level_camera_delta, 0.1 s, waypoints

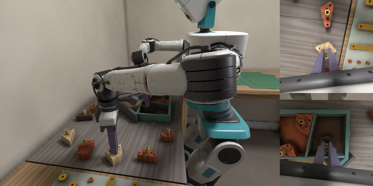R 29 388 776, 16 98 -6, -34 0 -94, 13. L -111 401 453, 0 100 0, 7 0 -100, 13. Base. Camera 452, -2 38 92, 100 4 0

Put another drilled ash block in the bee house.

R500500500500500500488 L500496500500500500487 B500500500
